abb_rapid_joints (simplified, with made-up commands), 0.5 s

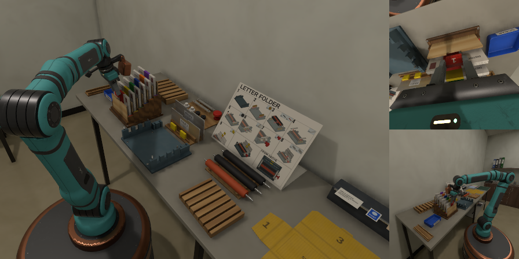R joints -46 -21 119 -11 74 53, 376 265 165, 24 -2 -97, 8 100 0, 39. Camera -162 -809 802, 58 56 -59, 72 -69 6
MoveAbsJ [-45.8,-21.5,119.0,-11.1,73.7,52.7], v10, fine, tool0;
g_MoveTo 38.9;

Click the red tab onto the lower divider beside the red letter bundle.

MoveAbsJ [-45.4,-21.1,120.4,-11.0,72.0,52.6], v40, fine, tool0;
g_MoveTo 0.0;
